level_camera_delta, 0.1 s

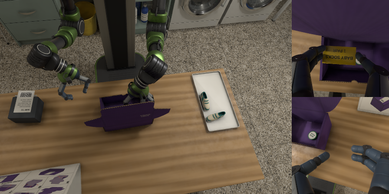R -260 876 403, 26 81 -53, -89 -2 -46, 48, tips 0 -33 129, 12 32 130, -12 32 131. L 19 884 354, 7 94 -34, -98 1 -18, 75, tips 0 45 145, 12 -44 146, -12 -49 146. Base. Camera 1010, 5 91 42, 100 -6 0

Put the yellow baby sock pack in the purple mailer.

R500500500500500500501t500500500i500500500m500500500 L490500498500502501485t500484499i500508499m500520498 B500500500
